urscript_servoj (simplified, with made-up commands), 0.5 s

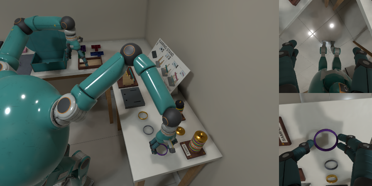R joints 152 52 105 112 62 61 -73, 213 -608 60, 0 0 -100, -66 75 0, 55, tips 0 -36 145, 12 36 146, -12 36 146. L joints 135 60 -71 107 -66 99 -9, 439 80 190, 0 0 -100, 0 -100 0, 126, tips 0 75 145, 12 -74 147, -12 -74 147. Torso joints 342. Base. Camera -178 -639 758, 67 29 -69, 45 -89 6
right: servoj([2.6613, 0.9126, 1.8404, 1.9470, 1.0795, 1.0712, -1.2721])
right: rq_move(144)
right: set_thumb([0.000, -0.036, 0.145])
right: set_index([0.012, 0.036, 0.146])
right: set_middle([-0.012, 0.036, 0.146])
left: servoj([2.3575, 1.0386, -1.2468, 1.8737, -1.1458, 1.7239, -0.1592])
left: rq_move(0)
left: set_thumb([0.000, 0.075, 0.145])
left: set_index([0.012, -0.074, 0.147])
left: set_middle([-0.012, -0.074, 0.147])
set_torso([0.342])
set_base([0.000, 0.000, 0.0000])

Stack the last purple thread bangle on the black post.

right: servoj([2.6425, 0.7433, 1.8493, 1.7048, 0.9966, 1.2883, -1.0048])
right: rq_move(151)
right: set_thumb([0.000, -0.034, 0.145])
right: set_index([0.012, 0.034, 0.146])
right: set_middle([-0.012, 0.034, 0.146])
